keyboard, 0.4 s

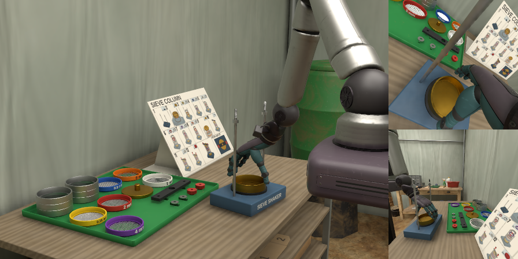R 163 469 1373, 1 100 -2, -77 2 64, 96, tips 16 -18 120, 21 111 121, 4 113 122, -13 113 119, -27 105 102. Base. Camera 551, 0 23 97, 100 0 0

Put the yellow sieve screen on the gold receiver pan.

> a14 r89 s10 e2
